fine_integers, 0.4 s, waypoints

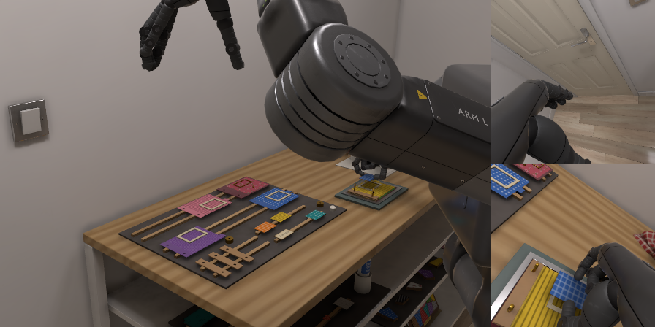R 84 -716 47, 8 12 -99, 81 -58 0, 18, tips 17 23 107, 17 69 108, 6 44 64, -10 41 58, -21 41 53. L 465 81 531, 0 0 -100, -100 0 0, 96, tips 15 12 123, 21 -106 124, 4 -106 125, -13 -107 122, -28 -104 102. Base. Camera 331 787 646, 8 -93 -35, -100 -9 0
8356,-71581,4704,-27286,-14008,-1910,1824,1708,2324,10687,1690,6867,10845,621,4431,6410,-975,4140,5786,-2142,4055,5261,46520,8122,53121,22207,-22203,-10,9600,1507,1201,12308,2108,-10566,12423,399,-10620,12530,-1253,-10690,12154,-2814,-10437,10222,0,0,0

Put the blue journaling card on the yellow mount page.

7404,-72726,2188,-27268,-14062,-1850,328,1723,2564,10530,1810,6439,10639,621,4380,6450,-989,4101,5847,-2109,4063,5265,46543,8149,53112,22204,-22198,-9,9600,1506,1201,12308,2108,-10566,12423,399,-10620,12530,-1253,-10690,12154,-2814,-10437,10222,7,-3,2
